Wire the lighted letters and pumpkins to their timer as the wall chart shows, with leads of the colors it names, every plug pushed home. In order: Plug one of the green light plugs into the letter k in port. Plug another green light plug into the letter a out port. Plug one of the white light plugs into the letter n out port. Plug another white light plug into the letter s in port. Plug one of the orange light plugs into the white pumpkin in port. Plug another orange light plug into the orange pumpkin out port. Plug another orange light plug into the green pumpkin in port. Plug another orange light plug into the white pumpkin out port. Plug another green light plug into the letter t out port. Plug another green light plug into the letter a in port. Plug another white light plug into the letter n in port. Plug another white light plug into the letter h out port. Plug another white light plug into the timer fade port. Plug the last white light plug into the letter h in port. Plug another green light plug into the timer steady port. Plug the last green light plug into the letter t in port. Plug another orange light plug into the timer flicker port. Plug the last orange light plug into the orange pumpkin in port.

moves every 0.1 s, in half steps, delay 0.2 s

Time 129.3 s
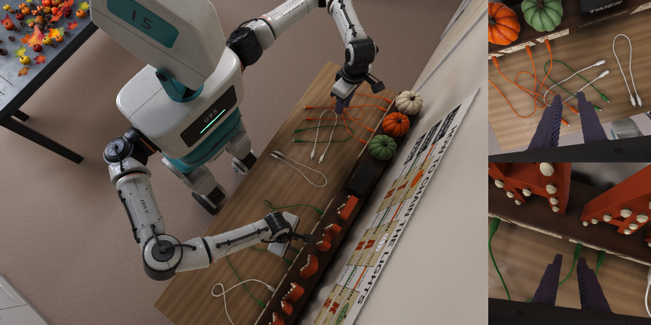C570 R515760267525597492467500406026e433664250 L560724374504600496431500427026e543669450

R493486566500428500500e497502499
R492486564500428500500e499508498
R490488565500428500500e504510501
R491490566502430499500e512512504
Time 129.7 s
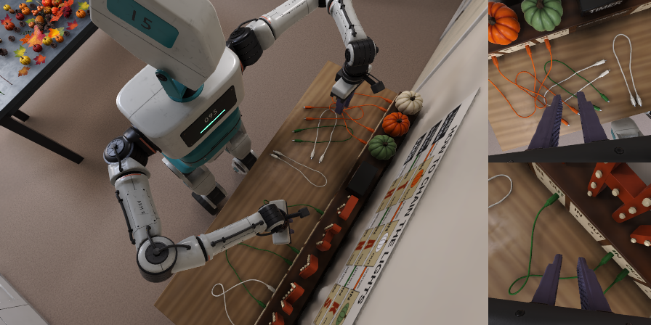C570 R513757279526597503514500401026e432664249 L560724374504600496431500427026e543669450

R491490566503428501500e517514507
R492490564500428500500e525512513
R493490566500428500500e529510516
R491488566500430500500e532512519
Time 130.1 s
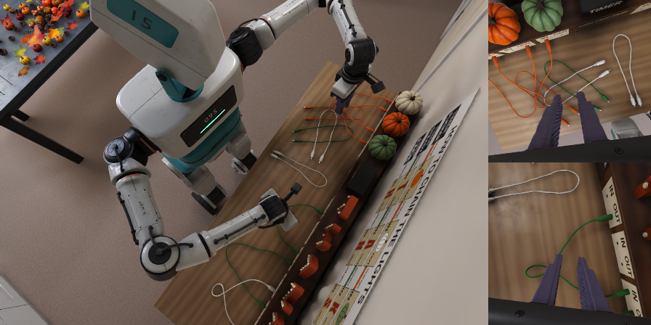C570 R511754295519596518569500427026e435667251 L560724374504600496431500427026e543669450

R491488562500432500500e532510521
R492490558500438500500e533508523
R495492542500454500500e528506520
R496494527500470500500e517504513
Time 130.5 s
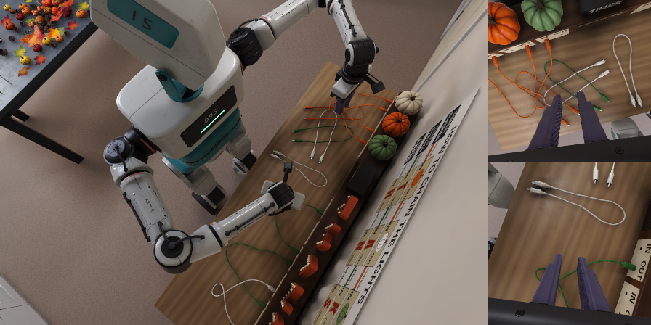C570 R509752309507597525596500472026e443669255 L560724374504600496431500427026e543669450

R499498511502486499500e506502504
R501500502
R500500500500500500500
hold
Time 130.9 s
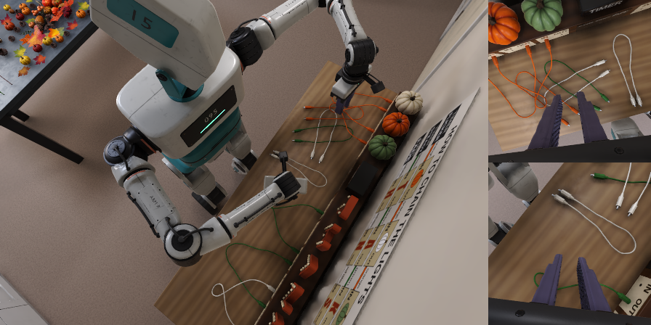C570 R509751314502596526600500490026e445670257 L560724374504600496431500427026e543669450

B500500502
B500500511
B500500528
B500500543
